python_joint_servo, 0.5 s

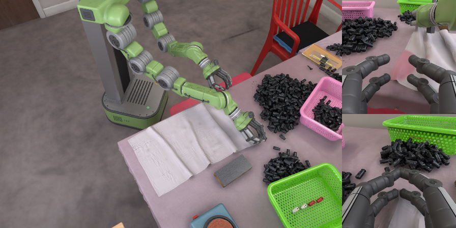R joints 20 41 32 33 159 42 -91, 845 -499 46, 84 -41 -35, -43 -90 0, 0, tips 18 -3 146, 18 6 148, -18 7 144, -18 -8 144. L joints -41 21 30 75 155 65 -102, 640 -253 54, 78 -53 -34, -57 -82 -1, 29, tips 18 22 146, 18 -22 147, -18 -22 147, -18 22 147. Torso joints 383. Camera 583 -1133 1087, -14 53 -84, 97 26 0
right.servo_j([0.345, 0.715, 0.559, 0.575, 2.782, 0.741, -1.595])
right.gripper.move(0.000)
right.move_thumb(0.018, -0.003, 0.146)
right.move_index(0.018, 0.006, 0.148)
right.move_middle(-0.018, 0.007, 0.144)
right.move_ring(-0.018, -0.008, 0.144)
left.servo_j([-0.715, 0.358, 0.520, 1.313, 2.703, 1.133, -1.776])
left.gripper.move(0.029)
left.move_thumb(0.018, 0.022, 0.146)
left.move_index(0.018, -0.022, 0.147)
left.move_middle(-0.018, -0.022, 0.147)
left.move_ring(-0.018, 0.022, 0.147)
torso.move(0.383)

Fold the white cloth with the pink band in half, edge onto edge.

right.servo_j([0.345, 0.713, 0.560, 0.576, 2.781, 0.742, -1.596])
right.move_thumb(0.018, 0.030, 0.122)
right.move_index(0.018, -0.042, 0.107)
right.move_middle(-0.018, -0.032, 0.114)
right.move_ring(-0.018, 0.032, 0.113)
left.servo_j([-0.683, 0.433, 0.470, 1.216, 2.865, 1.079, -1.883])
left.gripper.move(0.028)
left.move_thumb(0.018, 0.023, 0.146)
